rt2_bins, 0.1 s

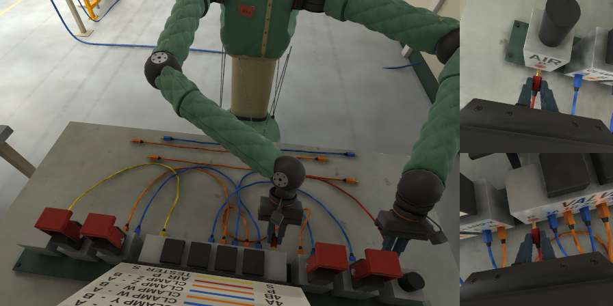R 1024 151 69, 50 1 -87, 2 -100 0, 17. L 1015 464 69, 50 2 -87, 3 -100 0, 17. Base. Camera 1254 54 764, -59 -8 -81, -15 99 1

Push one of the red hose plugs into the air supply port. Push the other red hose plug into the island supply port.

0 128 128 125 128 128 128 255 128 128 124 128 128 128 255 128 128 128
